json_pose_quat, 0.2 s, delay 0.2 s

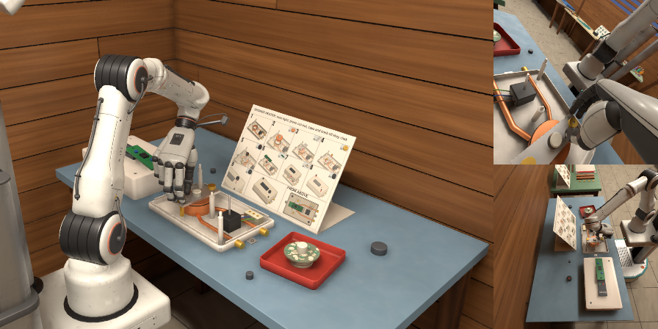R 440 174 81, 0 -2 -100, -90 -44 1, 34, tips 21 39 177, 34 94 178, 9 94 178, -14 57 94, -30 55 85. Base. Camera -384 -929 787, 64 65 -41, 72 -70 2
{"arm": {"position": [0.440, 0.174, 0.081], "rotation": [0.007, 0.848, -0.531, 0.003], "gripper": 0.034, "thumb": [0.021, 0.039, 0.177], "index": [0.034, 0.094, 0.178], "middle": [0.009, 0.094, 0.178], "ring": [-0.014, 0.057, 0.094], "little": [-0.030, 0.055, 0.085]}, "base": [0.000, 0.000, 0.000]}

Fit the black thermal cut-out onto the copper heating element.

{"arm": {"position": [0.440, 0.173, 0.095], "rotation": [0.004, 0.932, -0.363, 0.001], "thumb": [0.021, 0.038, 0.177], "ring": [-0.015, 0.057, 0.093]}}
